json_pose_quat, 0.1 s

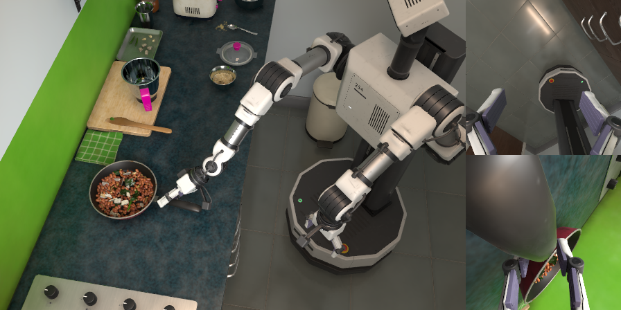R 826 -185 44, 77 -21 -61, 64 23 73, 37. L 563 249 188, 0 0 -100, 0 -100 0, 96. Camera 1074 529 1384, -33 -45 -83, -81 58 0
{"right": {"position": [0.826, -0.185, 0.044], "rotation": [0.401, 0.591, 0.674, 0.192], "gripper": 0.037}, "left": {"position": [0.563, 0.249, 0.188], "rotation": [0.000, -1.000, 0.000, 0.001], "gripper": 0.096}}

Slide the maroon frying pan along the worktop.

{"right": {"position": [0.829, -0.185, 0.043], "rotation": [0.431, 0.612, 0.619, 0.240]}, "left": {"position": [0.563, 0.248, 0.188], "rotation": [0.000, -1.000, 0.000, 0.000]}}
